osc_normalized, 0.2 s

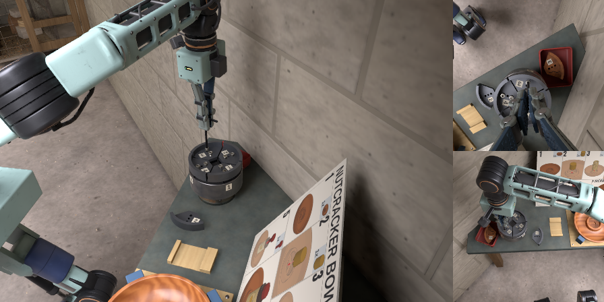R 499 284 191, 0 1 -100, 36 93 1, 4. Base. Camera 670 -415 674, -14 77 -62, 99 16 -1

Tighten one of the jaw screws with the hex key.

[-0.005, -0.008, -0.001, -0.004, 0.008, -0.679, 1.00, 0.000, 0.000, 0.000]
